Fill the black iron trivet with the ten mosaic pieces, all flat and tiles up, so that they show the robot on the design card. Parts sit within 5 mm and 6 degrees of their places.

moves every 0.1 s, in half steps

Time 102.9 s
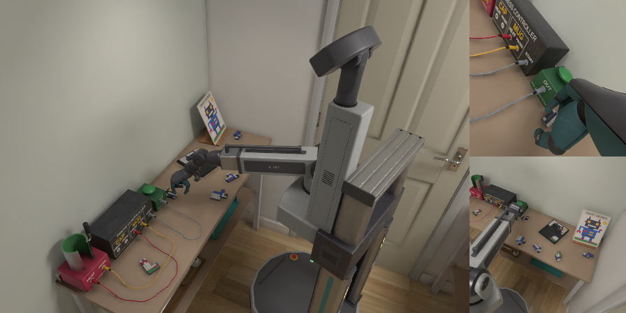C538 R438787550499600500400499499016t515522622i515571623m507536587r492531578l482532570e490733547

R474500394498476501500t500505499i500497500l500501500
R474502396498476501500t500497501i500505500m500500501r500500501l500501501
R474502396499476498500i500503500
R472502395499478498500
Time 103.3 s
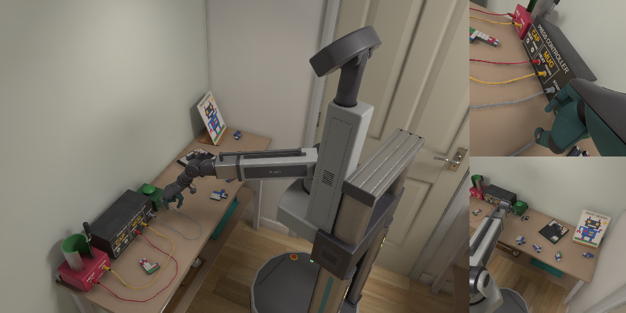C538 R432788523500600501402500479016t515523622i515572623m506536587r491531578l482533570e484734532

R470502395498478501500
R470504395498476501500
R471506397498476501500
R471506397498478501500
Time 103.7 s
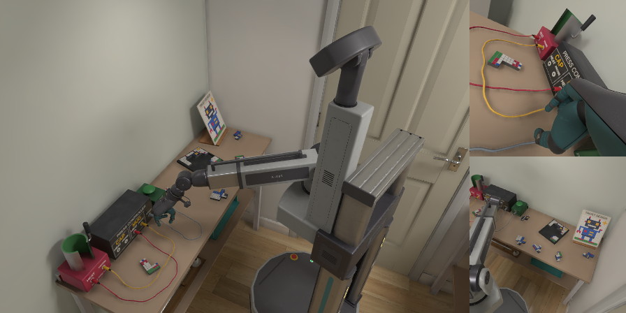C538 R426789501500600501407500463016t515523622i515573623m506536587r492531578l482533570e476735517

R470506395498478501500
R470506395497476499500
R471506397497476499500
R471508397498478501500
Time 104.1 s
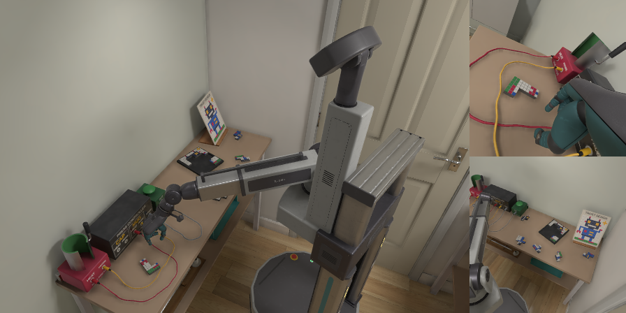C538 R420790481501600500414501449016t515523622i515573623m506536587r492531578l482533570e467736501

R472512399498478501500
R473516407498480501500
R479522431498484501500
R486528454498490501500
